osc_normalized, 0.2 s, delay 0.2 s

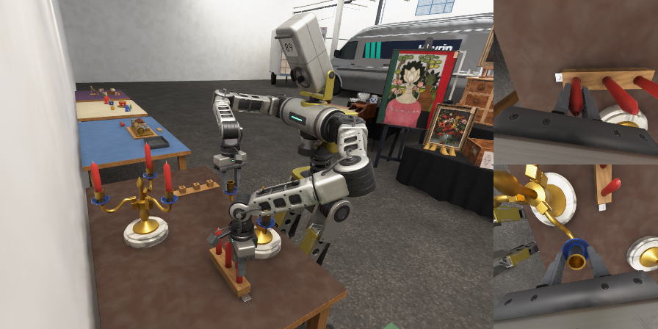R 406 55 971, -2 2 -100, 98 22 -2, 43. L 471 321 838, 1 0 -100, -10 -100 0, 20. Base. Camera 703 873 1418, -37 -85 -38, -92 39 4

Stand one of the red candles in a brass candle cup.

[0.001, -0.001, -0.002, 0.023, -0.019, 0.617, 0.21, 0.000, 0.000, 0.000, 0.000, 0.000, 0.000, 0.70, 0.000, 0.000, 0.000]
